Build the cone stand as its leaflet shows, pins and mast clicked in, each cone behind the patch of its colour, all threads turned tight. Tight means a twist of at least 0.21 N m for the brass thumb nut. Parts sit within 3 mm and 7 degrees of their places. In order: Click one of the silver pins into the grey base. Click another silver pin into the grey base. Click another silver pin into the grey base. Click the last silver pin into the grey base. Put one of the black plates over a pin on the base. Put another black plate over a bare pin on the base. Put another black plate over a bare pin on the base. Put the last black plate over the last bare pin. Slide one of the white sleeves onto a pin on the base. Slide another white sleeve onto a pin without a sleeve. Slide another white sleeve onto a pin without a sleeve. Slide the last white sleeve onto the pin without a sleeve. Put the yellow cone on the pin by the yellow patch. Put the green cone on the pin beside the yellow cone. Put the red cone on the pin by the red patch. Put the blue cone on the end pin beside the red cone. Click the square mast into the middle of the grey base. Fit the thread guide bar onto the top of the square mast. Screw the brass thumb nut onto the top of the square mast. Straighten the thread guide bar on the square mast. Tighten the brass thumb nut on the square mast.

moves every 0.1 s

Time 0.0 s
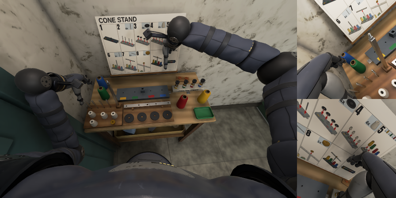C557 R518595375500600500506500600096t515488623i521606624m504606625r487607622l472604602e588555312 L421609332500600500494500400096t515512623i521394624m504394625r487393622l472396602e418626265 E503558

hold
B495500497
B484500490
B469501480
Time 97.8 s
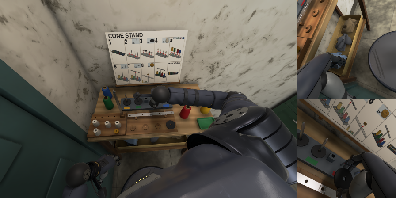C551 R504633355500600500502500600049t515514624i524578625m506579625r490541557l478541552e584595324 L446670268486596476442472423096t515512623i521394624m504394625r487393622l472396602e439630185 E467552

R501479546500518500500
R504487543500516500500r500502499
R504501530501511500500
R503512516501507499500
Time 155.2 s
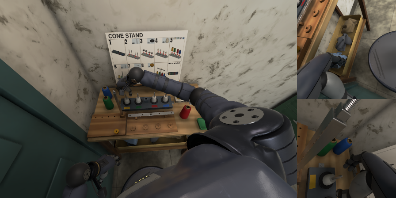C551 R461630370505599512414498552054t515512625i524581625m506582626r490540561l479539556e556599334 L446670268486596476442472423096t515512623i521394624m504394625r487393622l472396602e440630185 E467552

R531459499501515503500r500500502l500500502
R535467499501517503500r500500502
R536476499501518503500r500500502
R535482498501519503500r500500502l501500502
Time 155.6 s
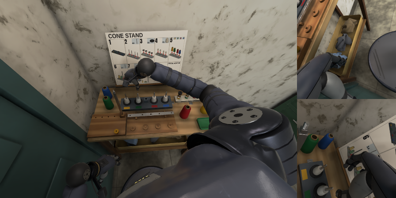C551 R475615370503599513430493571056t515511625i524582625m506582626r490540563l478539557e566596334 L446670268486596476442472423096t515512623i521394624m504394625r487393622l472396602e439630185 E467552

R533487498502518503500r500500502
R532489499502518503500r500500502l500500502
R532492499502518503500l500500501
R531493498503519503500
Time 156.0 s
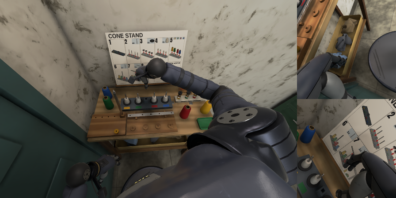C551 R490610369502599515452487587056t515511625i524582625m506582626r490540566l479539560e576594330 L446670268486596476442472423096t515512623i521394624m504394625r487393622l472396602e439630185 E467552

R531494498503519502500
R531495498503518502500
R531496498503518502500e517493493
R531497497503518502500e516493493
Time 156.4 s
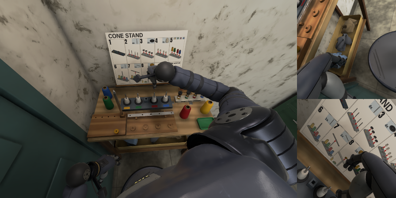C551 R503608368502598519478482596056t515511625i524582625m506582626r490540566l479539560e584592326 L446670268486596476442472423096t515512623i521394624m504394625r487393622l472396602e439630185 E467552

R531498498503518501500e514494493
R532499498503518501500
R533499497504519501500
R535499497504519500500
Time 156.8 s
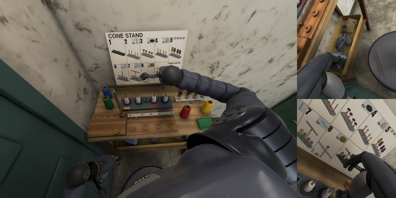C551 R517607367506597523505476597056t515511625i524582625m506582626r490540566l479539560e590589323 L446670268486596476442472423096t515512623i521394624m504394625r487393622l472396602e439630185 E467552

R537500497504519500500
R539501497504518500500
R543502496504518500500
R545502495503518500500e527469487
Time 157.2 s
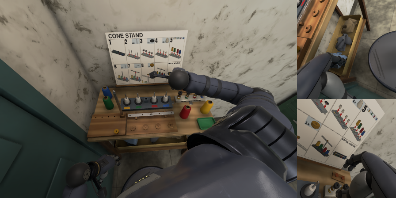C551 R532607366511596527528471592056t515511625i524582625m506582626r490540566l479539560e599583317 L446670268486596476442472423096t515512623i521394624m504394625r487393622l472396602e439630185 E467552

R538502496502514500500e525461491
R529502497502509499500e517458496
R524502497502507499500e513465495
R522502497501507499500e512486489
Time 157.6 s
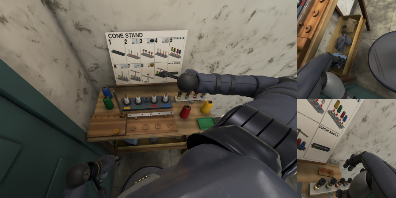C551 R548608365517594528546467583056t515511625i524582625m506582626r490540566l479539560e608566314 L446670268486596476442472423096t515512623i521394624m504394625r487393622l472396602e439630185 E467552

R526503497501507500500e512515474
R537505495501507500500
R547506493501508499500
R552507492
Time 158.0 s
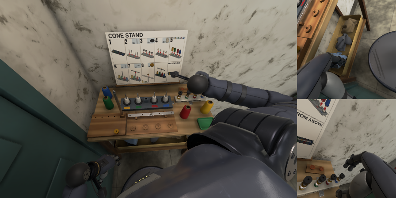C551 R563610363519594527554467577056t515511625i524582625m506582626r490540566l479539560e614577296 L446670268486596476442472423096t515512623i521394624m504394625r487393622l472396602e439630185 E467552

R553508491e507528422
R553511488e496532418
R547517486e484534424
R533527486e476534439
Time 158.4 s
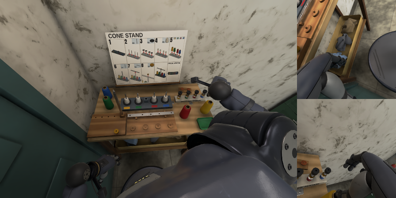C551 R585615358520594527555466577056t515511625i524582625m506582626r490540566l479539560e612590263 L446670268486596476442472423096t515512623i521394624m504394625r487393622l472396602e439630185 E467552

R518535488e474530456
R506536493
R500531497
R499518499
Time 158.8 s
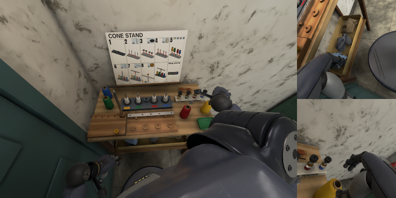C551 R590630354521594527555466576056t515511625i524582625m506582626r490540566l479539560e604599250 L446670268486596476442472423096t515512623i521394624m504394625r487393622l472396602e439630185 E467552

hold
hold
hold
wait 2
R500499501
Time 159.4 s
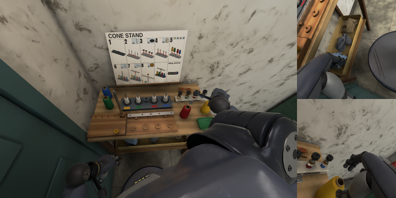C551 R590631354520594527555466576056t515511625i524582625m506582626r490540566l479539560e604600250 L446670268486596476442472423096t515512623i521394624m504394625r487393622l472396602e439630185 E467552

hold
hold
R500501500t500501500i500499500m500499500
R501504500t500503500m500498500
R502508500t500507499i499496500m500496499r500500498l500500498
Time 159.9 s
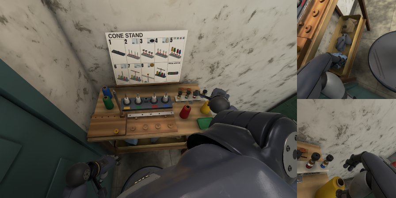C551 R590631355521594527555466576055t515512625i524581625m506582626r490540566l479539560e604600250 L446670268486596476442472423096t515512623i521394624m504394625r487393622l472396602e439630185 E467552

R502514500t500502500i500499500m500499500r500501500l501500500
R501518499t500506500i500496500m500497500r500500499l500500499
R501520499t500498500i500501500m500500501r500500501l500500501e495505496
R500519500i500501500m501500500e496504498
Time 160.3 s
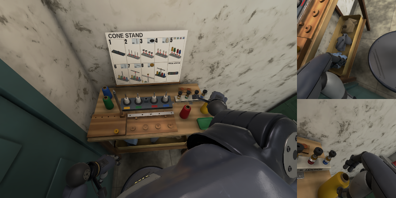C551 R591638354521594527555466576046t515517624i524578625m506578626r490540565l479539559e602602248 L446670268486596476442472423096t515512623i521394624m504394625r487393622l472396602e439630185 E467552

R500516501i500501500m500501500e496504499
R500511500e496503499
R500506500e498502499
Re500501500
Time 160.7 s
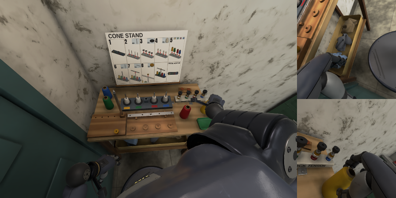C551 R591644355521594527555466576050t515514624i524579625m506579626r490540566l478539560e600603248 L446670268486596476442472423096t515512623i521394624m504394625r487393622l472396602e439630185 E467552

hold
hold
Rt500504500i500496500m500495500
Rt500505500i500495500
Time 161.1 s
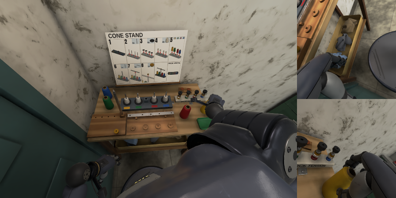C551 R591644355520594527555466576049t515515624i524578625m506578626r490540566l478539560e600603248 L446670268486596476442472423096t515512623i521394624m504394625r487393622l472396602e439630185 E467552

Rt500505500i500495500m500495500
Rt500501500i500499500m500499499
Rt500507500i499497500m500496499r500500499l500500499
Rt501514498i499494499m500493498r500500497l501500497
R500498500t501518497i499492499m500491498
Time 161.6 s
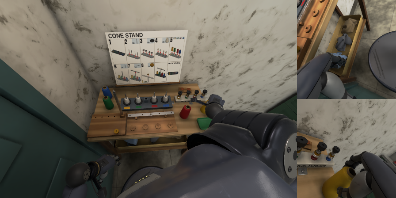C551 R591643355520594527555466576043t515518624i523575625m506575625r490540564l479539558e600603248 L446670268486596476442472423096t515512623i521394624m504394625r487393622l472396602e439630185 E467552

R499490500r500500497l501501497
R497480501t501518496i499491498m500490497r500500497l501501497
R487470506e506499516
R476464512r500500497l500500498e504504530
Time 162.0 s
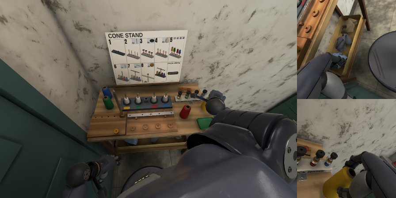C551 R588636356520594527555466576041t515518624i523574625m506574625r490540561l479540555e602603251 L446670268486596476442472423096t515512623i521394624m504394625r487393622l472396602e439630185 E467552

R466465517m500491498l500500498e500510543
R459470519r500501497l500500498e496512551
R456474518500498500500e492511554
R454476517500496500500e490508553
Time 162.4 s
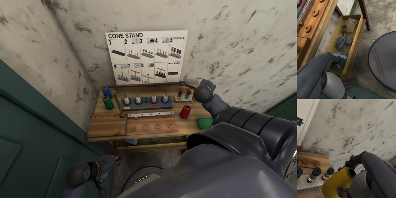C551 R570622364520594528553466577041t515518624i523574625m506574625r490541557l479540552e600607271 L446670268486596476442472423096t515512623i521394624m504394625r487393622l472396602e439629185 E467552

R453479516500494500500r499501499l500501499e487506552
R452480515500492500500e483504550
R450482513500491500500e480504546
R449484512500490500500r500501499l500501499e476504543
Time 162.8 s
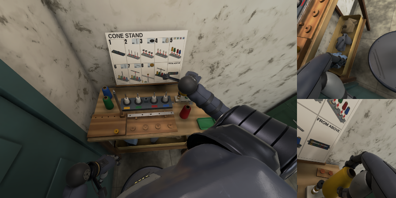C551 R548614370517594530544465583041t515518624i523574625m506574625r490542557l478541551e593610293 L446670268486596476442472423096t515512623i521394624m504394625r487393622l472396602e439630185 E467552

R449486510500488501500e474504538
R449487509500487501500e473504533
R448489508500485501500e472503528
R447490507500484501500e472503524
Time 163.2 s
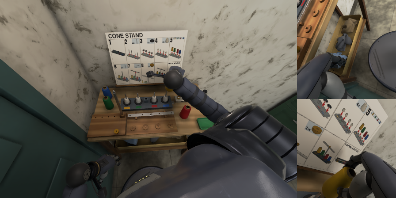C551 R526609374511594533527466590041t515518624i523574625m506574625r490542556l478542551e582611308 L446670268486596476442472423096t515512623i521394624m504394625r487393622l472396602e439630185 E467552

R447492505500483501500e473503521
R447493503500482500500
R447495502500481500500
R447496501500481501500
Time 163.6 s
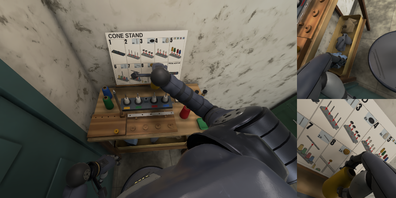C551 R506606376504594534505466594041t515518624i523574625m506574625r490542556l478542551e569612316 L446670268486596476442472423096t515512623i521394624m504394625r487393622l472396602e439630185 E467552

R447498499500481501500
R447500497500481501500
R447502495500483501500
R447504494500484501500e473501508
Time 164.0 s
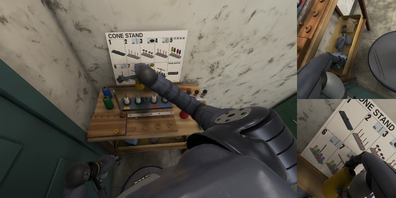C551 R480606375493594534478466591041t515518624i523574625m506574625r490542556l478542551e557613321 L446670268486596476442472423096t515512623i521394624m504394625r487393622l472396602e439630185 E467552

R447507492500485501500e473501506
R450510491500487501500e473503502
R460513491500491501500e479504498
R473513493500495501500
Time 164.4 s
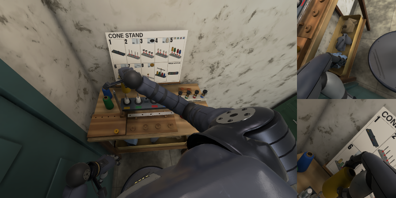C551 R460611371488594532463466586041t515518624i523574625m506574625r490542556l478542551e546614322 L446670268486596476442472423096t515512623i521394624m504394625r487393622l472396602e440630185 E467552

R487509496
R496503498500499501500
hold
hold
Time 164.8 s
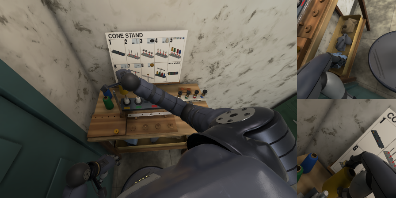C551 R458613370486594532462465586041t515518624i523574625m506574625r490542556l478542551e544614321 L446670268486596476442472423096t515512623i521394624m504394625r487393622l472396602e439630185 E467552

hold
hold
R500505500499500499500
R501511499
R501518498498500499500
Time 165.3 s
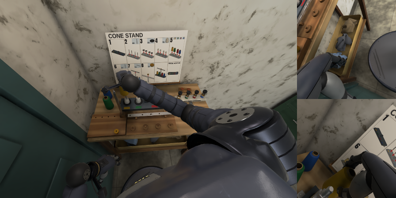C551 R458615370487594531462467586041t515518624i523574625m506574625r490542556l478542551e545615321 L446670268486596476442472423096t515512623i521394624m504394625r487393622l472396602e439630185 E467552

R501523498
R500529499
R500531499
R501529500
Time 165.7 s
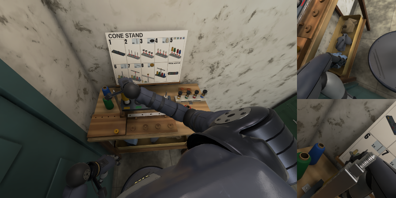C551 R458628370488595529462468587041t515518624i523574625m506574625r490542556l478542551e548618316 L446670268486596476442472423096t515512623i521394624m504394625r487393622l472396602e439630185 E467552

R501526500
R500520500
R500514499
R500507499
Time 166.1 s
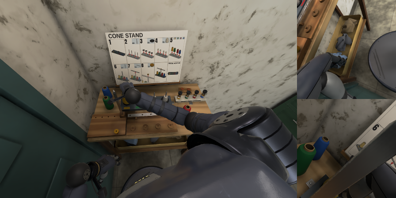C551 R458636370487595530462468587041t515518624i523574625m506574625r490542556l478542551e549620313 L446670268486596476442472423096t515512623i521394624m504394625r487393622l472396602e439630185 E467552

hold
hold
hold
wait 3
R500501500t500510499i500496500m500496500
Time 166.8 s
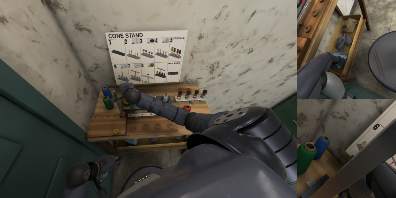C551 R459636370488595529462468587041t515518624i523574625m506574625r490542556l478542551e550620313 L446670268486596476442472423096t515512623i521394624m504394625r487393622l472396602e439630185 E467552

R500502500t500501500i500499500m500499500e501498503
R500501500t500498500i500501500m500501500
R500498500t500497500i500502500m500502500
R500487500499500500500t500496500i500504500m500503500
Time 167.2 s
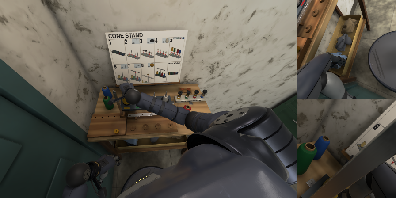C551 R458636370488595529462468587046t515515624i524576625m506576626r490542556l478542551e550620314 L446670268486596476442472423096t515512623i521394624m504394625r487393622l472396602e439630185 E467552

R500475500t500495500i500506500m500506500r500499502l500499501
R500469499500499500500t500497500r500497503l501497503
R502469497499497500500r500499506l501498505
R505464492496493500500r500499504
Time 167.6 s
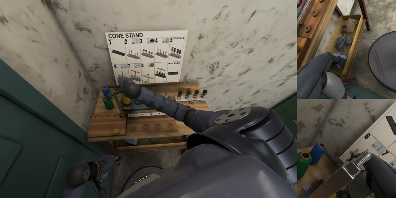C551 R459626369487595529461469586055t515511624i524581625m506582626r490540558l478539553e548617317 L446670268486596476442472423096t515512623i521394624m504394625r487393622l472396602e439630185 E467552

R507460486494489500500r500500503l500500502
R503465485493486500500r500500502l500500502
R497474487491484499500r500500502
R489484491491483498500r500500502
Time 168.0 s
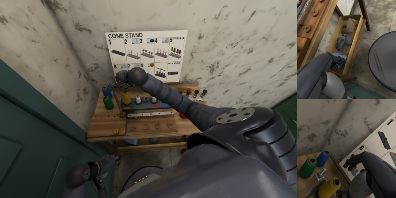C551 R459610363483597515444478580056t515511624i524582625m506582626r490540563l478539557e549612324 L446670268486596476442472423096t515512623i521394624m504394625r487393622l472396602e439630185 E467552

R483494494491483498500r500500502l501500502
R476504497491483498500r500500502
R471512500491483498500l500500502
R465522503492483497500r500500501l500500501
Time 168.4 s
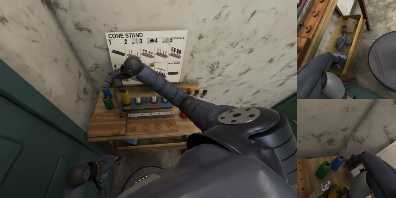C551 R450611361485599498424490565056t515511624i524582625m506582626r490540565l479539559e542608329 L446670268486596476442472423096t515512623i521394624m504394625r487393622l472396602e439630185 E467552

R461529506493484497500
R459534508494487498500
R461536509496490498500
R469533507497492498500
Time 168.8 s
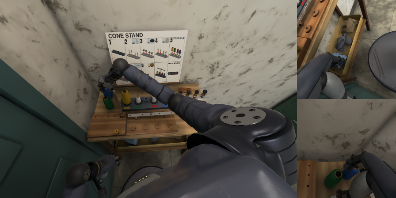C551 R434625363491599486413499548056t515511624i524582625m506582626r490540566l479539559e528606330 L446670268486596476442472423096t515512623i521394624m504394625r487393622l472396602e439630185 E467552

R479526506498495499500
R489515504499497500500
R497506501
hold
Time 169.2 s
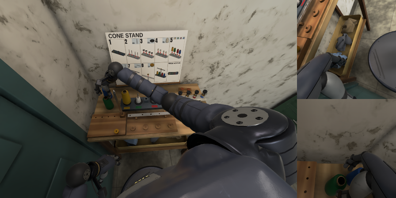C551 R428632365493598483410501543056t515511624i524582625m506582626r490540566l479539559e523604329 L446670268486596476442472423096t515512623i521394624m504394625r487393622l472396602e440630185 E467552

hold
R501504500t500503500i500497500m500497500
R501508500t500505500m500497499
R501513500t500502500i500498500m500498500
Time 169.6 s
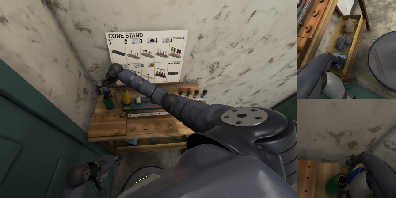C551 R428634365493598483410501543051t515514624i524580625m506580625r490540566l479539559e523605329 L446670268486596476442472423096t515512623i521394624m504394625r487393622l472396602e439630185 E467552

R500516499t500506500i500497500m500497500r500500499l500500499
R500518499t500499500i499500500m500499500r499500500l501500500
R500518500t500499500i500501500r500500501
R501515500i500501500m500501500r500500501l500500501
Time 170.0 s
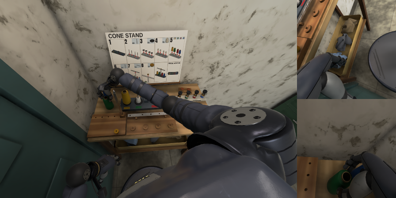C551 R428641364493598483410501543049t515515624i523579625m506578625r490540566l479539559e523607327 L446670268486596476442472423096t515512623i521394624m504394625r487393622l472396602e439630185 E467552

R500510500
R500505500
hold
hold
hold
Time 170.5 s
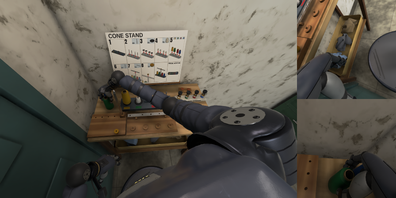C551 R428644364493598484410501543050t515514624i524579625m506579625r490540566l478539560e523608326 L446670268486596476442472423096t515512623i521394624m504394625r487393622l472396602e439630185 E467552

Rt500505500i500495500m500495500
hold
Rt500505500i500495500m500495500
Rt500499500i500495500m500495500
Rt500501500i500499500m500499500
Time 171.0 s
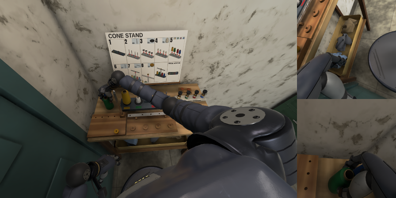C551 R428644364493598484410501543042t515517625i524574625m506574626r490540566l478539560e523608326 L446670268486596476442472423096t515512623i521394624m504394625r487393622l472396602e439630185 E467552

Rt500508499i500498500m500497499r500500499l501500499
Rt501516497i499496499m500496498r500500497l501500497
Rt501519496i499493498m500493497
R500494500500501500500m500492498r500500497l501500497
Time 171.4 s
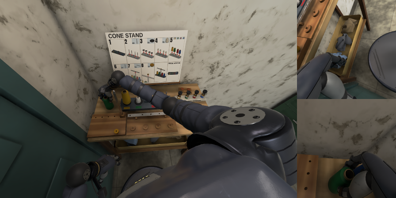C551 R428644364493598483410501544039t515520624i524574625m506574625r490540564l479539557e523608326 L446670268486596476442472423096t515512623i521394624m504394625r487393622l472396602e439630185 E467552

R500483501i499490499m500490498r500500497l501500497
R500468503500504500500i499490499r500500497
R500454507500507500500r500500497l500500498
R505447510501510500500t502517497i499491498r500500497l500500498
